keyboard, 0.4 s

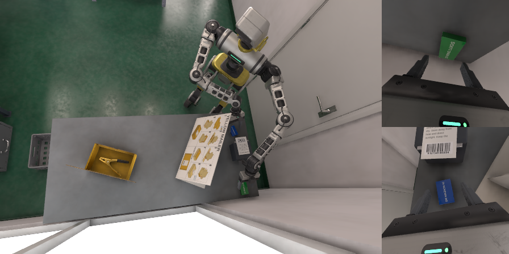R 535 1213 391, 24 79 -57, -92 0 -39, 73. L 582 1212 18, 10 79 -61, 99 0 16, 78. Base. Camera 1268, 18 94 30, 98 -19 0

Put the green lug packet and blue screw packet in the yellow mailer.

R> d4 f30 w1 x30 L> d4 f31 x30
